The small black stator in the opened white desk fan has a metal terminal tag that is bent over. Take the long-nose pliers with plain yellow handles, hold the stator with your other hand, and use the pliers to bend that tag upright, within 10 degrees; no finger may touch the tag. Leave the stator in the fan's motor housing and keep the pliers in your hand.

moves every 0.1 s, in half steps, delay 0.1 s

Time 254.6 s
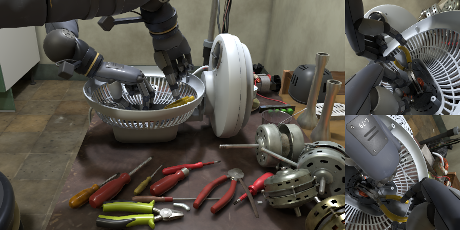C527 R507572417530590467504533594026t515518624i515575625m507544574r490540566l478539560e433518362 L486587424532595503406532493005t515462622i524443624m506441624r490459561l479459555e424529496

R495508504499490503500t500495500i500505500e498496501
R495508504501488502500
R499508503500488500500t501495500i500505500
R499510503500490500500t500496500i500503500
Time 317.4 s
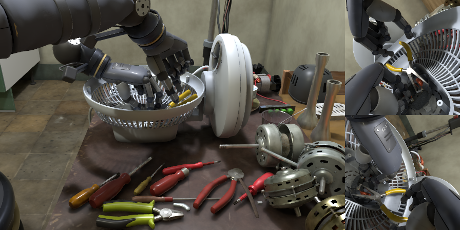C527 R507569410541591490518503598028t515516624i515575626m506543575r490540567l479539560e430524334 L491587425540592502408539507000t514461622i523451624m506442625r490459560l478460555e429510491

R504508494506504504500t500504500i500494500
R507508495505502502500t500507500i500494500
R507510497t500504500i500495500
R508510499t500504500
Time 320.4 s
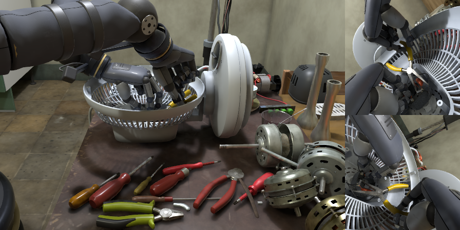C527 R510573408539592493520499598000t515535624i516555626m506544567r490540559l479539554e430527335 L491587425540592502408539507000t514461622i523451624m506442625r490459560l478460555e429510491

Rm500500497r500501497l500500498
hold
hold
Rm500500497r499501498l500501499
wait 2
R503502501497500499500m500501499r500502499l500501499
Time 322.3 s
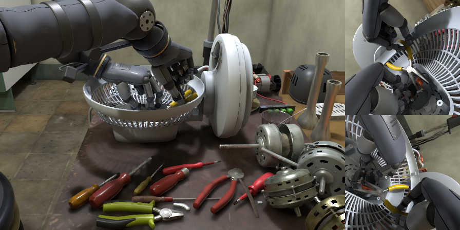C527 R510572408544590491516502599000t516535624i516555626m506545563r490543556l478542551e430526335 L491587425540592502408539507000t514461622i523451624m506442625r490459560l478460555e429510491

hold
R503504501500502500500
R503504501500504500500
R503504501500504500500
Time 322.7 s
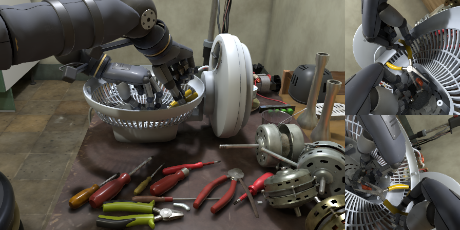C527 R510572408543590490517503599000t516535624i516555626m506545563r490543556l478542551e430526335 L491587425540592502408539507000t514461622i523451624m506442625r490459560l478460555e429510491

R503504501500504500500
hold
hold
R502504499501500502500
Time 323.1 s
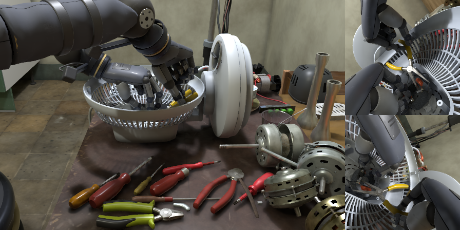C527 R510572408543590489519503598000t515535624i516555626m506545563r490543556l478542551e430526335 L491587425540592502408539507000t514461622i523451624m506442625r490459560l478460555e429510491

hold
R504506500502500504500
Rt501515495i503485494
Rt500505498i501495498
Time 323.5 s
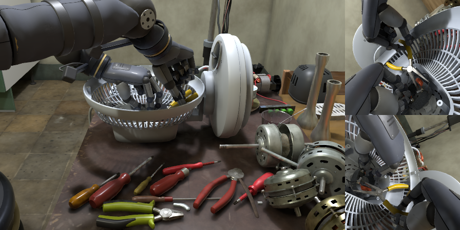C527 R510572408542590490519502598002t515534624i517556626m506545563r490543556l478542551e430526335 L491587425540592502408539507000t514461622i523451624m506442625r490459560l478460555e429510491

Rt500499500i500501500
Rt500498500i499502500
Rt500497500i499503500
Rt500496500i499504500
hold
Rt500499500i499504500m500500502r500499502l500499502
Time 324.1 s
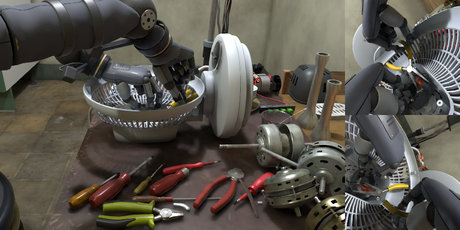C527 R510572408542590490519502598007t515530624i516560626m506545563r490543556l478542551e430526335 L491587425540592502408539507000t514461622i523451624m506442625r490459560l478460555e429510491

Rt500499500i499504499m500498507r500498506l501497503
Rm500499504r500499504l501498505
Ri500502500m500499506r500497504l500499503
Rm500501504r500498504l500500502
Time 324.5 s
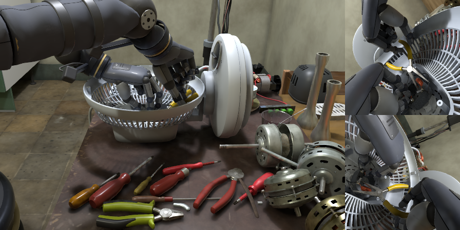C527 R510572408542590490519502598010t515529624i515563625m506544568r490541561l479539555e430526335 L491587425540592502408539507000t514461622i523451624m506442625r490459560l478460555e429510491

Rt500499500i500502500l500500502
Ri500501500m500500502
Rm500500502r500500502l501500502
hold
Rm500500501r500501501l500500502
Rm500499501r500501501l500500502
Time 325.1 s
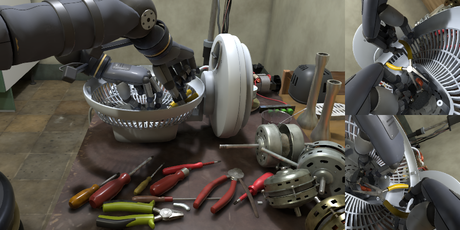C527 R510572408542590490519502598012t515528624i515566626m507544573r490540565l479539559e430526335 L491587425540592502408539507000t514461622i523451624m506442625r490459560l478460555e429510491

R500502500
R498498501
R496496502
R496496502e502488495
R496496502t500497500i500503500
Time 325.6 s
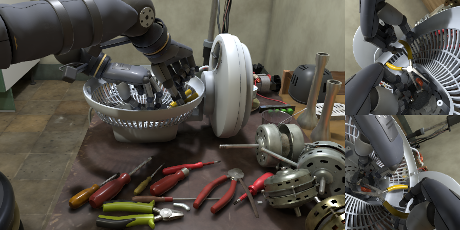C527 R509571408542590490519502598011t515528624i515566626m507543574r490540566l479539560e430525334 L491587425540592502408539507000t514461622i523451624m506442625r490459560l478460555e429510491

R496494502
R496494502t500496500i500504500
R497496503500498500500t500496500i499504500
R497498503t500496500
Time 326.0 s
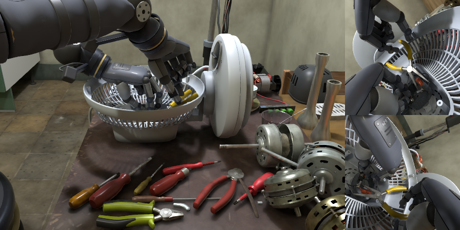C527 R508569409542590490519502598016t515525624i515569626m507543574r490540566l479539560e430523333 L491587425540592502408539507000t514461622i523451624m506442625r490459560l478460555e429510491

R500500504497496499500t501495500i500505500
R501500506495496498500t500497500i500503500
R501502508492494497500t500494500i500506500
R501502508492494497500t500497500i500503500
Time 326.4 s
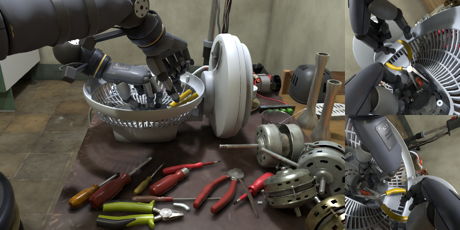C527 R507568410543589489516504599023t515520624i515574626m507543574r490540566l479539560e431523334 L491587425540592502408539507000t514461622i523451624m506442625r490459560l478460555e429510491

R502504510492494497500t500494500i500506500
R502504510494494496500t500497500i500502500
R501504508494492496500t500493500i500506500
R503502507492492497500t500497500i500502500
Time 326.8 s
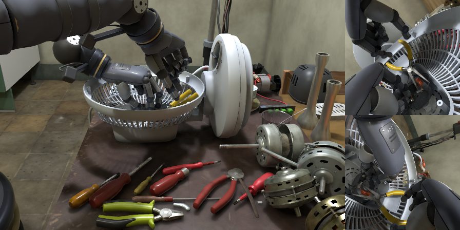C527 R507568411547587487511509599031t515515624i515579626m507543574r490540566l479539560e431522336 L491587425540592502408539507000t514461622i523451624m506442625r490459560l478460555e429510491

R503502507493494499500t500493500i500507500
R501504508492494497500t500497500i500503500
R501506508494494496500t500493500i500507500
R502504510494494496500t500496500i500503500
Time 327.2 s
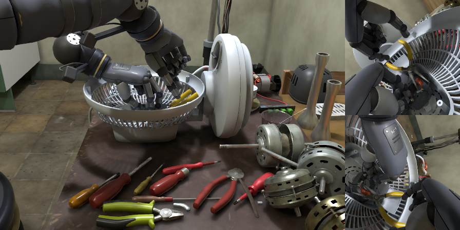C527 R507568413550585484507515599040t515509624i515584626m507543574r490540566l479539560e432521338 L491587425540592502408539507000t514461622i523451624m506442625r490459560l478460555e429510491

R502502510492494497500t500493500i500507500
R502502510492492497500t500496500i500504500
R503504507493494499500t500493500i500507500
R505506507495494498500
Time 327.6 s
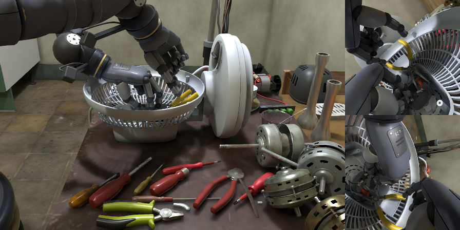C527 R507568415553583482502519598050t515503624i515591626m507543574r490540566l479539560e432520340 L491587425540592502408539507000t514461622i523451624m506442625r490459560l478460555e429510491

R505508507494494496500t500493500i500506499
R507510506494494496500i500504500
R507510506495494498500t500494500i500506499
R507510506495494498500
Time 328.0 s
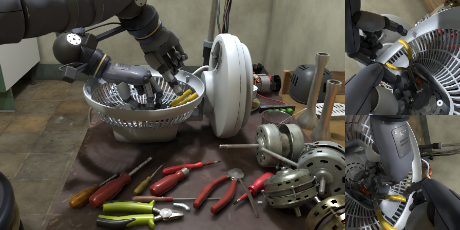C527 R508568416556581481499524597061t515495624i515598625m507543574r490540566l479539560e433520343 L491587425540592502408539507000t514461622i523451624m506442625r490459560l478460555e429510491

R505510507492494497500
R507510506492494497500
R506508504
R505506502497498499500
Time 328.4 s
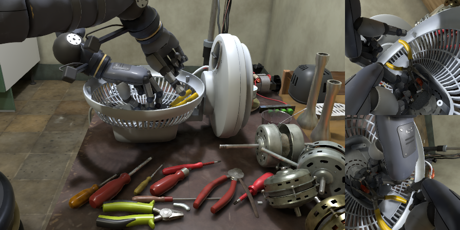C527 R508570417559578480495528596066t515492624i515601625m507543574r490540566l479539560e433520345 L491587425540592502408539507000t514461622i523451624m506442625r490459560l478460555e429510491

R503506503
hold
hold
hold
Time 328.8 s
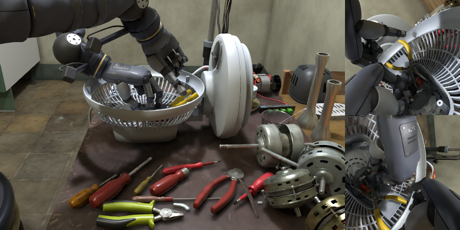C527 R508570417559578479495529595066t515492624i515601625m507543574r490540566l479539560e433520345 L491587425540592502408539507000t514461622i523451624m506442625r490459560l478460555e429510491

hold
R504506500
R506508499
R508510499
R508510499
R506510499
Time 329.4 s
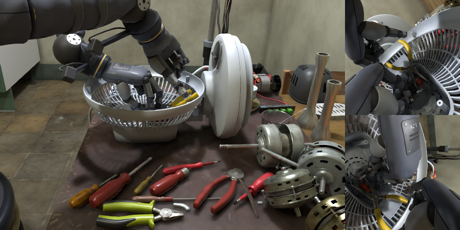C527 R509571417559578479495529595066t515492624i515601625m507543574r490540566l479539560e433521346 L491587425540592502408539507000t514461622i523451624m506442625r490459560l478460555e429510491

R506510499
R508510499500498500500
R508510499
R508510499
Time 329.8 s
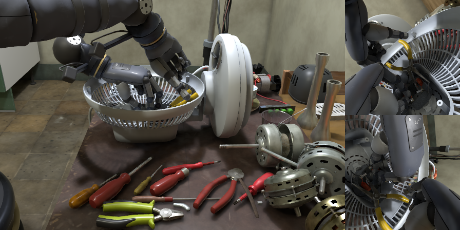C527 R510572417560578480494529595066t515492624i515601625m507543574r490540566l479539560e433521347 L491587425540592502408539507000t514461622i523451624m506442625r490459560l478460555e429510491

hold
R504506500502500499500
hold
R504506498t500503501i500495502
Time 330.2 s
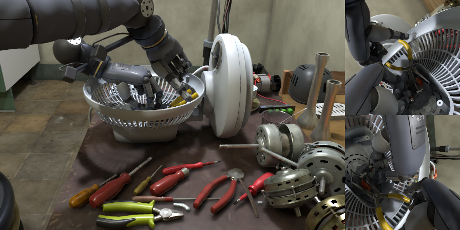C527 R511573417560578481494528596066t515492624i515601625m507543574r490540566l479539560e433522347 L491587425540592502408539507000t514461622i523451624m506442625r490459560l478460555e429510491

R504504498t500507502i500491502m500500498r500500498l500500498
Rt500501501i500497501m499500500r499500500l501500500
Rt500503501i500496501m500500499r500500499l500500499
Rt500506501i500493501m500500497r500500497l500501498
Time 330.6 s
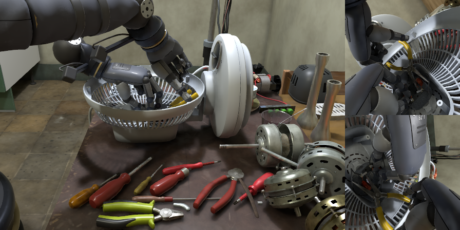C527 R511573417560578481494528596060t515495625i515596626m506543573r490540565l479539559e433522346 L491587425540592502408539507000t514461622i523451624m506442625r490459560l478460555e429510491

Rt501510502i501490501l501500497
Rm500500497l501501497
Rm500500497r500500497l501501498
Ri500498500m500500497l500500498
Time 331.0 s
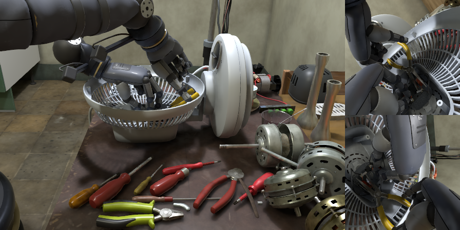C527 R511573417560577481494528596048t515503627i515587627m506543569r490540562l479540556e433522346 L491587425540592502408539507000t514461622i523451624m506442625r490459560l478460555e429510491

Rt500503500i500498500m500500497r500500497l500500498
Rm500500497r500501497l500500498
Rt500503500m500500497l500501498
Ri500498500m500500497r500501498l500501498
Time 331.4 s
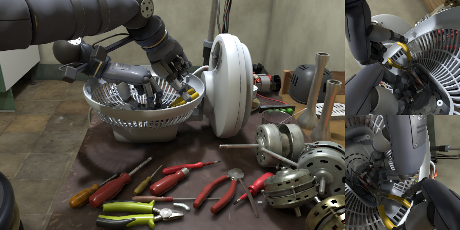C527 R511573417560577481494529596046t515504627i515586627m506544565r490541558l479540553e433522346 L491587425540592502408539507000t514461622i523451624m506442625r490459560l478460555e429510491

Rt500503500m500501498r500501498l500501498
R503504503501498502500i500498500
Ri500498500m500501499r499501499l500501499
R503504501502498499500t500503500r499501499
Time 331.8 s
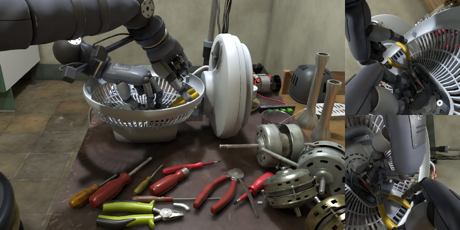C527 R511573417560578481493528596044t515506627i515585627m506545563r490542557l478541551e433522347 L491587425540592502408539507000t514461622i523451624m506442625r490459560l478460555e429510491

R503504501
Ri500498500r500501499
hold
R503506501501498502500
hold
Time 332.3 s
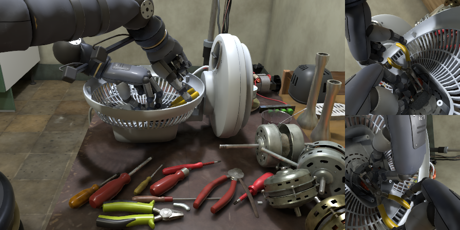C527 R511573417561577482493527596043t515506626i515584627m506545563r490543556l478542551e433523346 L491587425540592502408539507000t514461622i523451624m506442625r490459560l478460555e429510491

R503504501
R503504503500498500500t500503500
hold
hold
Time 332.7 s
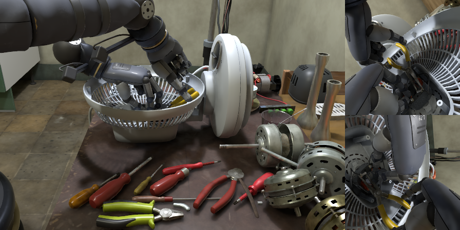C527 R511573418561578483491527596043t515506626i515584627m506545563r490543556l478542551e433523346 L491587425540592502408539507000t514461622i523451624m506442625r490459560l478460555e429510491

hold
R504504500503498501500
hold
hold
hold
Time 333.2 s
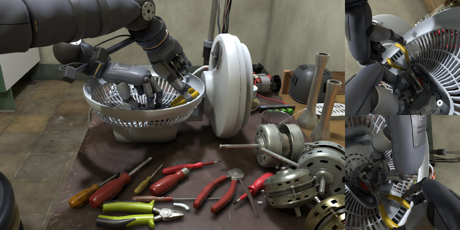C527 R511573418561578485490526596043t515507626i515584627m506545563r490543556l478542551e433523346 L491587425540592502408539507000t514461622i523451624m506442625r490459560l478460555e429510491

R503506503500498500500
hold
hold
hold
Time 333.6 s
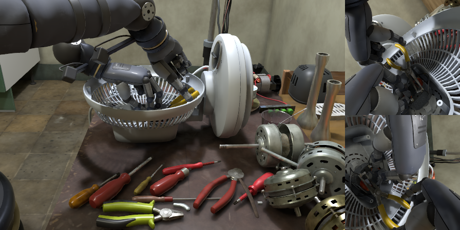C527 R511573418561578485490526596043t515506626i515583627m506545563r490543556l478542551e433523346 L491587425540592502408539507000t514461622i523451624m506442625r490459560l478460555e429510491

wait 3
Rt500502500i500500499
Rt500501499i500501499
hold
R503504501498500501500t500503499i500498499
R503502503496502500500t500504500i500496500
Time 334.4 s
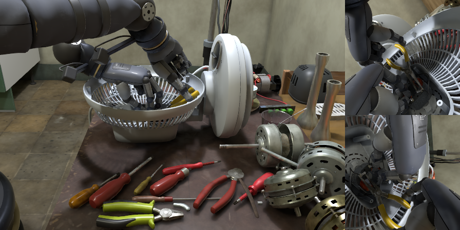C527 R511573418561578485490527596043t515506625i515584626m506545563r490543556l478542551e433523347 L491587425540592502408539507000t514461622i523451624m506442625r490459560l478460555e429510491

Rt500505500i500495500
R501502502497502499500t500506499i500495499r500500501
R501504502496502500500m500500501
R503504501496502500500t500506499i500494499l501499501
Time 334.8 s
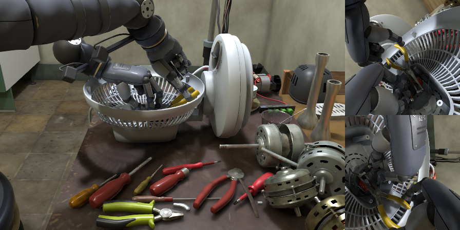C527 R511572418562576482492529595038t516510625i515581625m506545563r490543556l478542551e433522348 L491587425540592502408539507000t514461622i523451624m506442625r490459560l478460555e429510491

R503504501496502500500t499507500i500492500
R503504501496502500500t499507500
R503504501496502500500t500507500i501492500
R504504500496502500500t501507499i501492499
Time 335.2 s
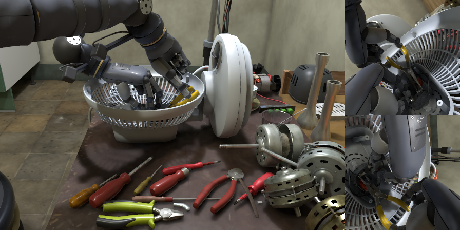C527 R511572419562575478493533594032t515514625i515577625m506545564r490543557l479541552e433521349 L491587425540592502408539507000t514461622i523451624m506442625r490459560l478460555e429510491

R503504501496502500500t500507499
R503506501497502499500t500507499i500492499
R503506501497502499500t500507499i500492499
R504504500496502500500t500506499i500493499
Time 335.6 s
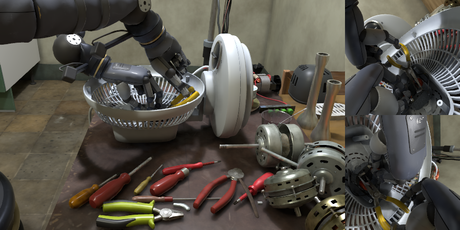C527 R511572419563574475495535593025t515519624i515573625m506545564r490543557l479541552e433521350 L491587425540592502408539507000t514461622i523451624m506442625r490459560l478460555e429510491

R503504501496502500500t500506500
R501502502497502499500t500504500i500495500
R501502502497502499500t500503500
R503504501t500504500i500495500
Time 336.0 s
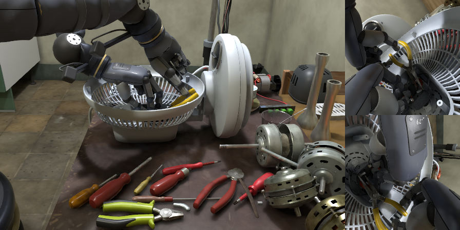C527 R511572419563573472497538593016t515525623i515567625m506545564r490543557l479541552e433520351 L491587425540592502408539507000t514461622i523451624m506442625r490459560l478460555e429510491

Rt500504500i501495499
Rt500504500i501495499
Rt500504499i501495499
hold
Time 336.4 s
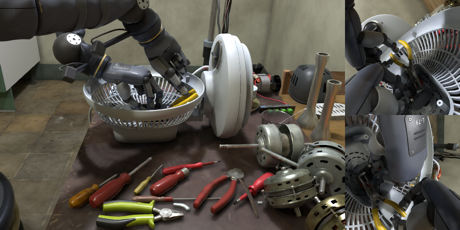C527 R511572419563573472497538592009t516529623i516562624m506545564r490543557l479541552e433520351 L491587425540592502408539507000t514461622i523451624m506442625r490459560l478460555e429510491

Rt500502500i500497500
Rt500501500i500497500
Rt500501500
Rt500502500i500496499
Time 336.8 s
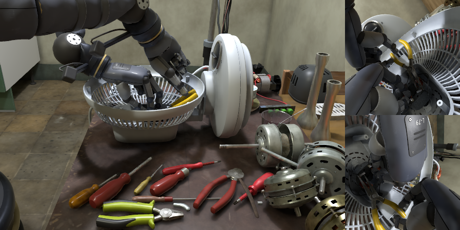C527 R511572419563573472497538592006t516532623i516561624m506545564r490543557l479541552e433520351 L491587425540592502408539507000t514461622i523451624m506442625r490459560l478460555e429510491

Rt500503500i500496499
hold
Rt500502500
Rt500502500i501497500
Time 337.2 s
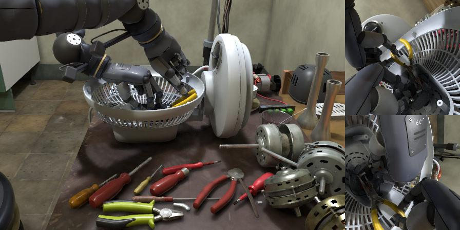C527 R511572419563573472497538592002t516534623i516558624m506545564r490543557l479541552e433520351 L491587425540592502408539507000t514461622i523451624m506442625r490459560l478460555e429510491

hold
hold
Rt500502500i500496499
hold
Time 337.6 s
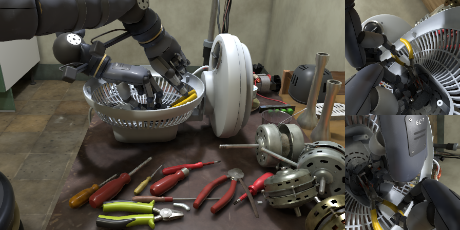C527 R511572419563573472497538592000t516536623i517556624m506545564r490543557l479541552e433520351 L491587425540592502408539507000t514461622i523451624m506442625r490459560l478460555e429510491

hold
Rt499502500i500497500
hold
Rt500502500
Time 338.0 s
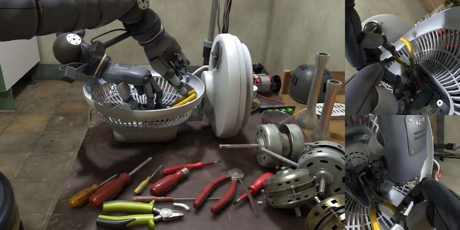C527 R511572419563573472497538592000t515538623i516554624m506545564r490543557l479541552e433520351 L491587425540592502408539507000t514461622i523451624m506442625r490459560l478460555e429510491

Rt500502499i500497499
Ri500496499
Rt500502500
Rt500499501i500499500m500500501r500500501
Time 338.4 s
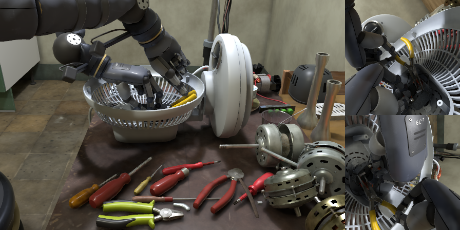C527 R511572419563573472497538592000t515539622i517552624m506545564r490543557l479541552e433520351 L491587425540592502408539507000t514461622i523451624m506442625r490459560l478460555e429510491

R503502501i500501500m500499502r500499502l500500502
Ri500499500m500500502
R501500502i500500501m500500502r500500502
R499498503t500498501i500502501m500500502r500499504l500500502
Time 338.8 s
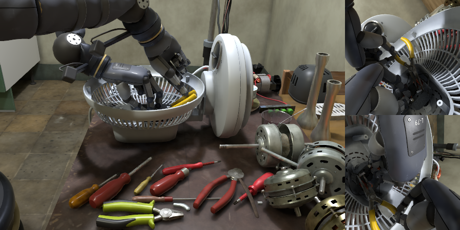C527 R511572419563573472497538592000t515538623i517553625m506544566r490542559l478541554e433520351 L491587425540592502408539507000t514461622i523451624m506442625r490459560l478460555e429510491

R498496501t500494501i499508501m500497505r500500504l501498504
R496496502t500496501i499507501m500498505r500500504l500499503
R497498503t500492500i499510500m500499504r500500502l500500503
R499498503t500497500i499504500m500500502r500500502l500500502
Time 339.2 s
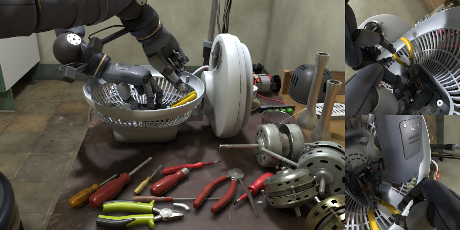C527 R509570419563573472497538592003t515533624i516560626m506542571r490541564l478540557e433519350 L491587425540592502408539507000t514461622i523451624m506442625r490459560l478460555e429510491

R500498500503502501500t500493500i499507500m500500502
R501500497t500498500i500502500m500501502
R500502496504502500500t500493500i500507500r500499501l500499501
R502502495507504501500t500498500i500502500m500501501
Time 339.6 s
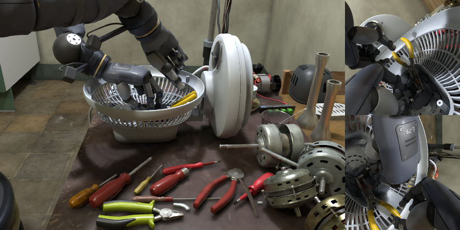C527 R509569419563573473498536593011t515528624i516566625m507543574r490541565l478539559e433519349 L491587425540592502408539507000t514461622i523451624m506442625r490459560l478460555e429510491

R501502493507504501500t500493500i500507500r500499501
R501504493505504502500t500498500i500502500l501500500
R502504495505504502500t500492500i500507500
R502502495505504502500t500498500i499502500
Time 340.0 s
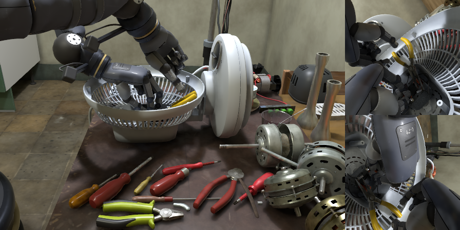C527 R509569418561575474501532595020t515523624i516571625m507544574r490540566l479539559e433520346 L491587425540592502408539507000t514461622i523451624m506442625r490459560l478460555e429510491

R501502493507504501500t500492500i499507500
R501504493t500499500i500502500
R502504495504504500500t500493500i500507500
R502502495507504501500t500499500i500501500
